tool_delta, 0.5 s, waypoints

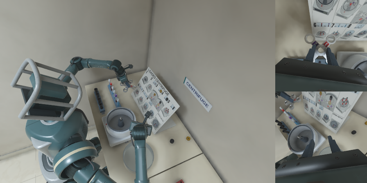R 50 803 462, 9 76 64, 97 7 -22, 46. L -44 867 853, 38 92 8, 22 0 -98, 35. Base. Camera 1050, 2 75 67, 100 -3 0

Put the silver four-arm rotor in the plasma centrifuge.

R500500500 L484565486475500559465 B500500500
